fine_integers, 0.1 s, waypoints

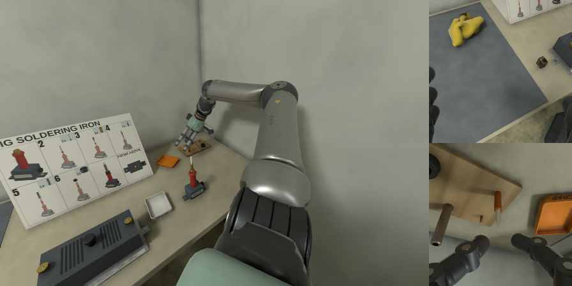R 500 -693 102, 47 4 -88, -11 99 -1, 21, tips 0 -20 145, 23 103 129, 0 19 146, -23 103 129. L 568 256 268, 42 -62 -67, -84 -53 -4, 126, tips 0 76 145, 23 -74 147, 0 -74 147, -23 -74 147. Base. Head -67 31. Camera 89 -84 510, 34 -79 -52, -92 -40 0
50012,-69260,10233,-1473,26467,208,2136,0,-2034,14466,2303,10258,12909,0,1872,14645,-2303,10264,12920,56789,25574,26799,22463,-12629,10343,12610,0,7575,14485,2303,-7409,14653,0,-7409,14653,-2303,-7409,14652,0,0,0,-11631,5421

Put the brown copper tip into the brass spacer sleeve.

50012,-69260,6233,-1445,26512,239,2159,0,-2026,14473,2303,10230,12958,0,1878,14653,-2303,10185,12994,56772,25654,26788,22455,-12628,10359,12610,0,7576,14485,2303,-7410,14652,0,-7410,14652,-2303,-7410,14652,36,-31,-1,-11544,5431
